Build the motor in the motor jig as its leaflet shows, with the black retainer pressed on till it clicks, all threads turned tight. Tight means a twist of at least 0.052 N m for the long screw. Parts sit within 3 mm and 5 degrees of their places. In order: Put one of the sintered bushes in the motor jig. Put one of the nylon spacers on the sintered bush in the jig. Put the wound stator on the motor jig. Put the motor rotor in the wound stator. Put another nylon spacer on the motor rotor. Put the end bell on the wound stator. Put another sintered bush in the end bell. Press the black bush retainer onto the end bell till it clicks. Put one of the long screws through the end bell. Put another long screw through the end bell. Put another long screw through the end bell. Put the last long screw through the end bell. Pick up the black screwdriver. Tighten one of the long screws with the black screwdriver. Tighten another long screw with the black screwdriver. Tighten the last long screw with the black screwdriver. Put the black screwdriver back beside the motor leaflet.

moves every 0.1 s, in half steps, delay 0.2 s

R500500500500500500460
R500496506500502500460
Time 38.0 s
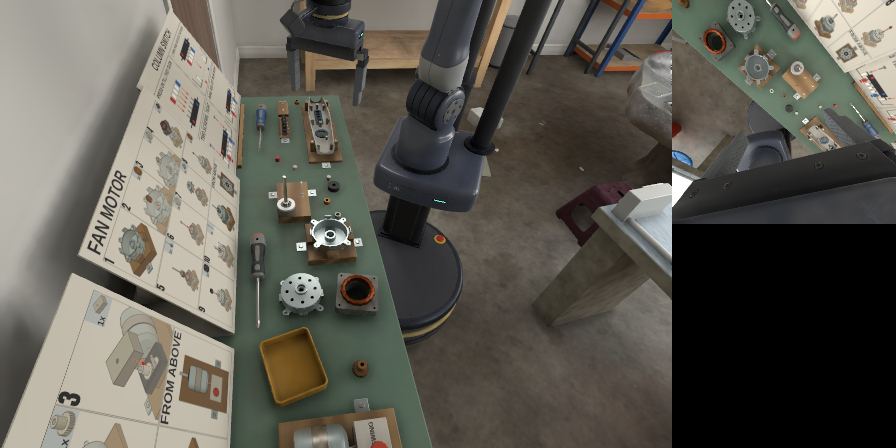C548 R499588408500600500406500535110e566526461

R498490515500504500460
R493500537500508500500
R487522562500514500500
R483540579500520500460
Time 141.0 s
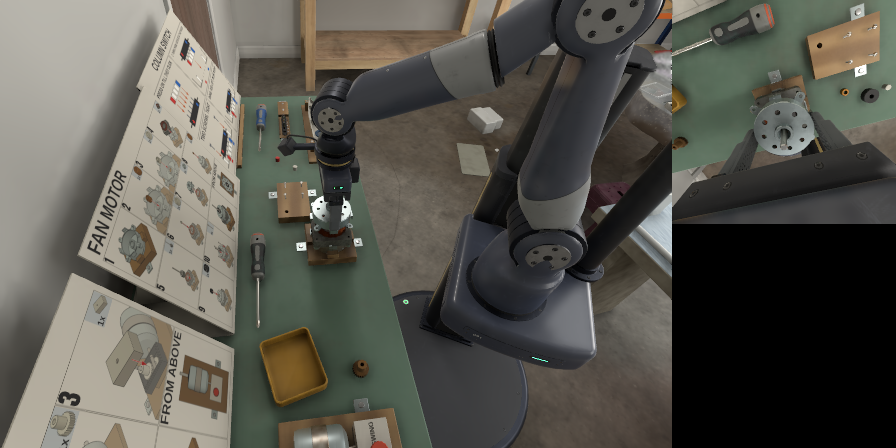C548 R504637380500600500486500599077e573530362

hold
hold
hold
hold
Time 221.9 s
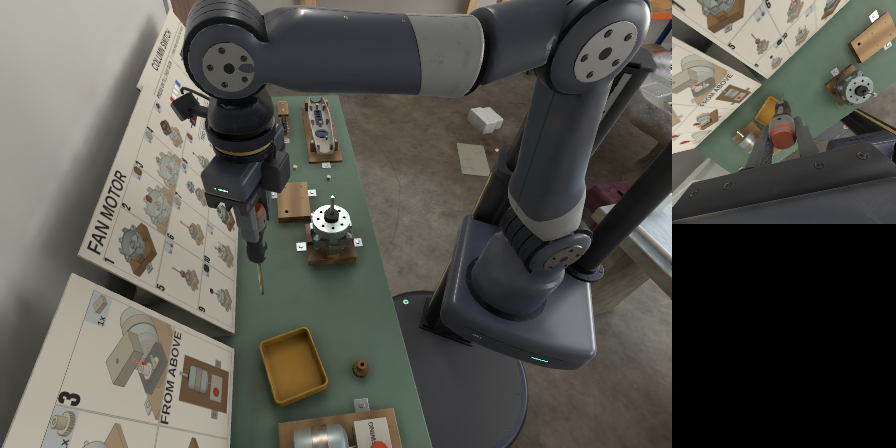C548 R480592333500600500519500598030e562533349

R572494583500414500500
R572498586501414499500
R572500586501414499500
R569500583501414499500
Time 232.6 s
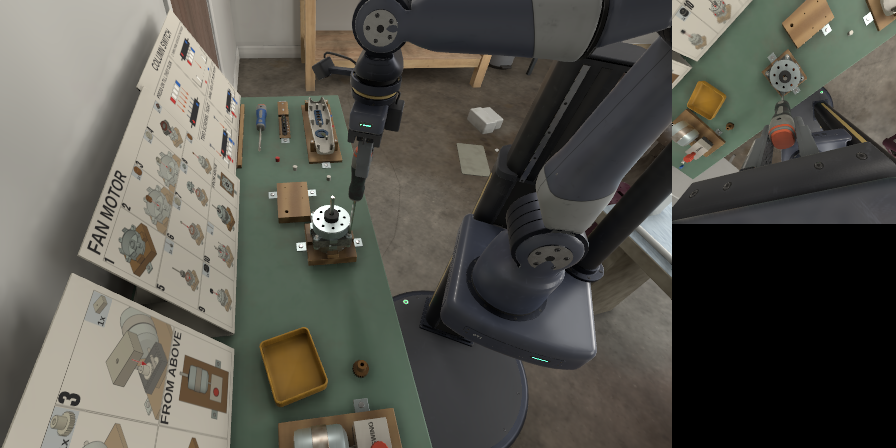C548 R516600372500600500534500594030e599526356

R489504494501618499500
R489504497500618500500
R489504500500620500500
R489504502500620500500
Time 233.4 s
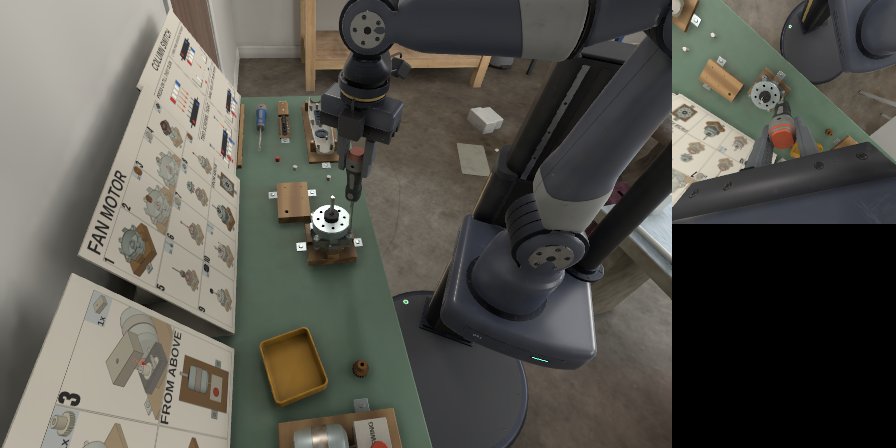C548 R512600371500600500585500447030e595526356

R497502508501594499500
R498502504501556499500
hold
hold
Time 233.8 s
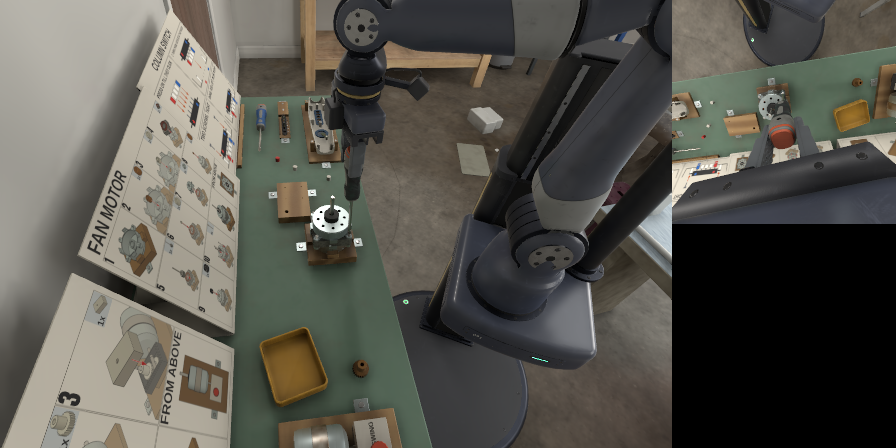C548 R511600372500600500516500401030e593526357

R500502500500500500500
R500500500500494500500
R503498497500460500500
R504496493501424501500
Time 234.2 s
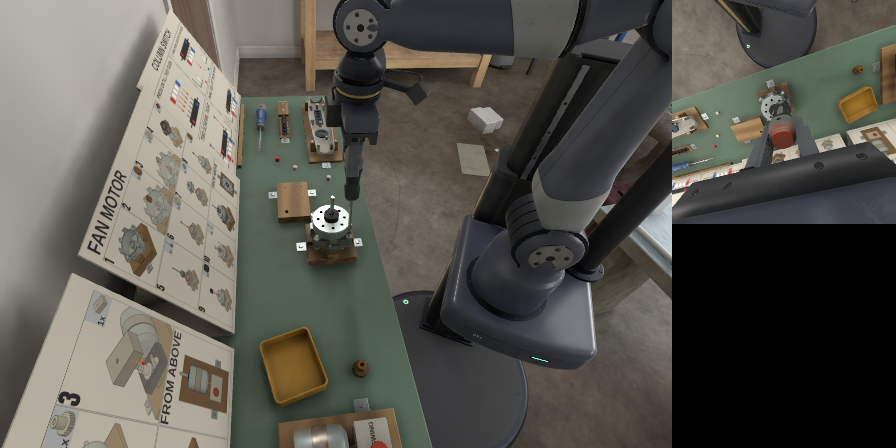C548 R511600372500600500513500401030e593526357

R505496490500398500500
R507498490500388500500
R509500492500384500500
R512500495500384500500
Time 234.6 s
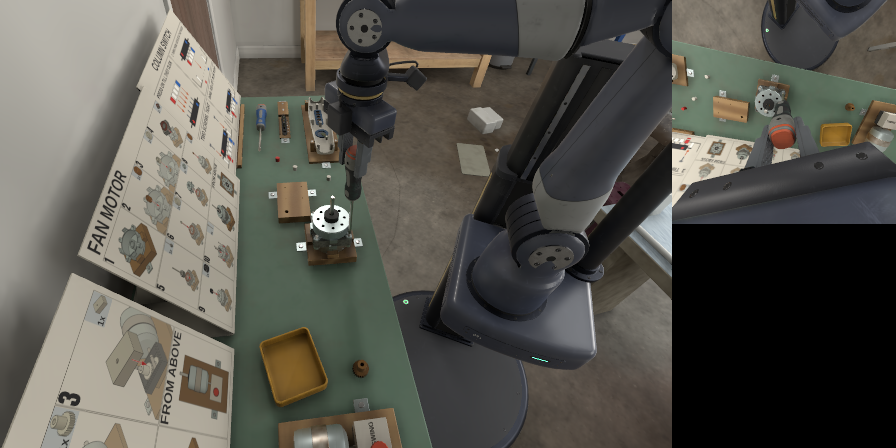C548 R512599371500600500568500427030e594526356

R511500498500382500500
R511498500500384500500
R511498503500382500500
R510500505501382499500
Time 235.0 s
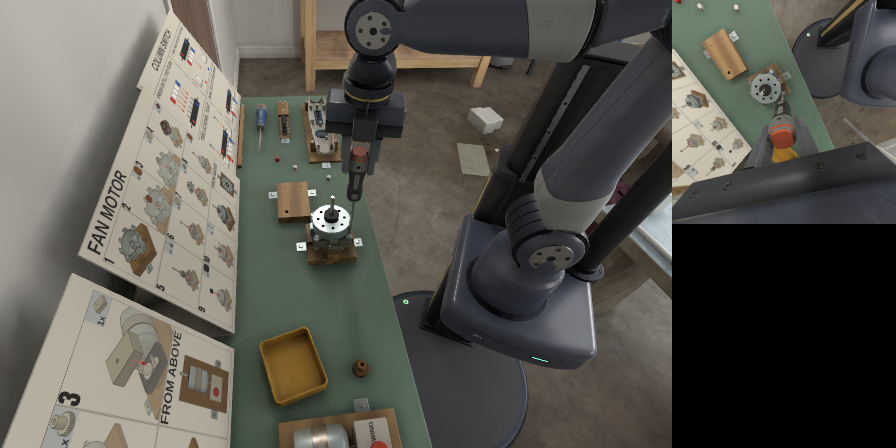C548 R514599370499600500598501517030e597526356

R508500506501384499500
R508500509500382497500
R504498510500384500500
R502498511500382500500
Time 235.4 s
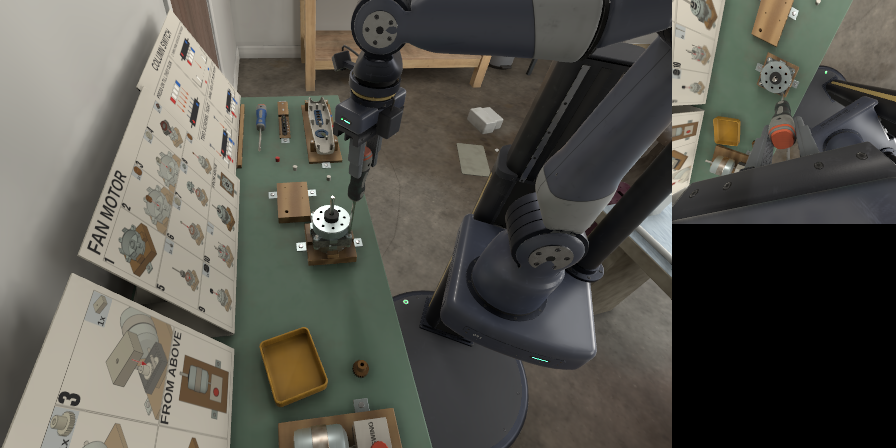C548 R516599372500600500548500588030e599526356

R500500511501382499500
R497500511501384499500
R495500510500384500500
R494500508500384500500
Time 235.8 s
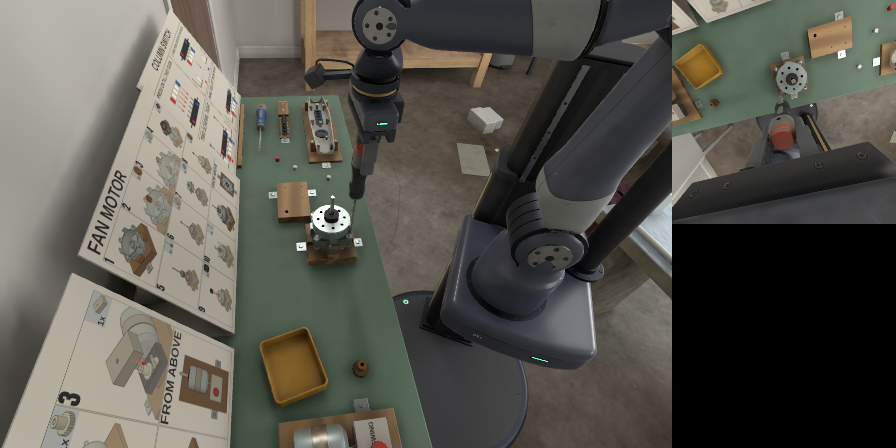C548 R516599374500600500461500592030e598526356

R490498507500382500500
R488498505500382500500
R489500502500382500500
R490500498501382501500
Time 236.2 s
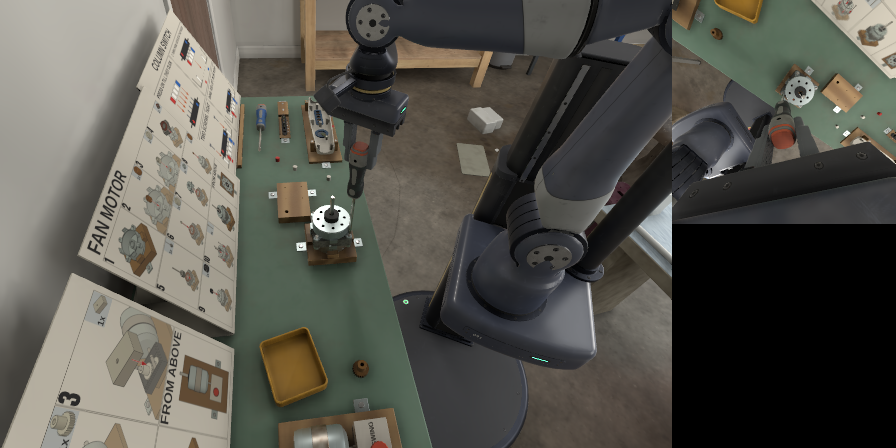C548 R514599376500600500404500528030e596526356

R490500495501382501500
R489498494500384500500
R492500494499394499500
R495502494500414500500
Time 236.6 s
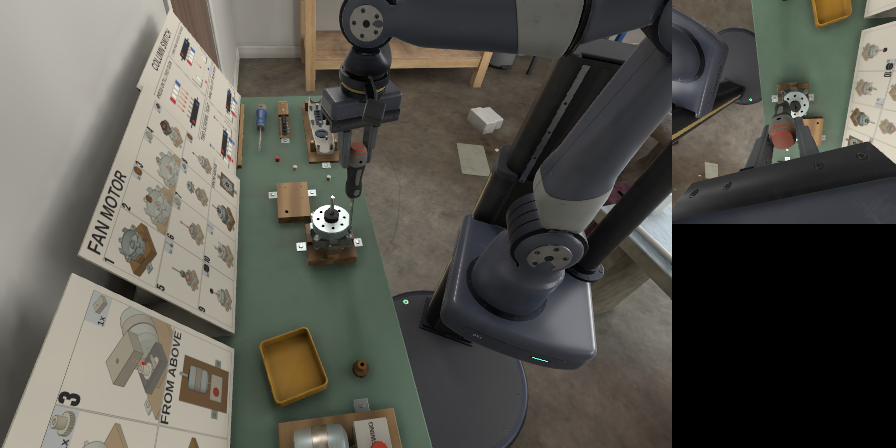C548 R512599375500600501418500443030e594526357

R499502499500484500500
R504504504500558500500
R508504506500598500500
R510504505500612500500
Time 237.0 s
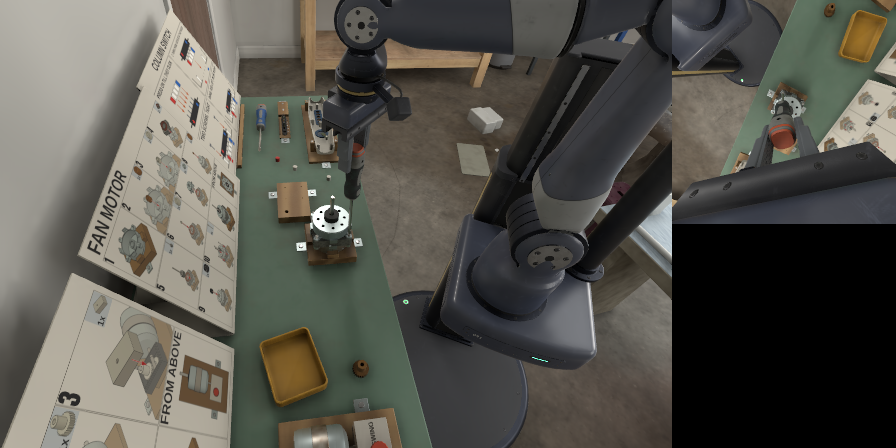C548 R511600375500600500433500425030e593526357

R511504503500616500500
R511504500500620500500
R511504498500620500500
R510504496500618500500
